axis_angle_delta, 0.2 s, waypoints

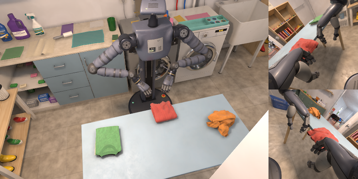R 275 -109 26, 6 20 -98, 79 59 17, 33, tips 15 23 124, 21 71 126, 4 71 126, -13 71 122, -28 73 109. L 276 36 27, 6 -20 -98, -78 60 -17, 32, tips 15 -23 125, 21 -70 126, 4 -70 125, -12 -71 122, -28 -73 109. Base. Camera 1254 -384 1237, -65 11 -75, 23 97 -6

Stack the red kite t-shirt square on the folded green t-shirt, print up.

right position: 0.3 0.0 -0.2; rotation: 0.39 -0.87 -0.30 6.7; gripper: 3.9; thumb: 0.0 -0.5 0.0; index: -0.1 0.5 0.0; middle: 0.0 0.5 0.0; ring: 0.0 0.5 0.0; little: 0.0 0.5 0.0
left position: 0.4 0.0 -0.3; rotation: -0.47 -0.83 0.29 6.9; gripper: 3.9; thumb: 0.0 0.5 0.0; index: 0.0 -0.5 0.0; middle: 0.0 -0.5 0.0; ring: 0.0 -0.5 0.0; little: 0.1 -0.5 0.0
base: 0.0 0.0 0.0
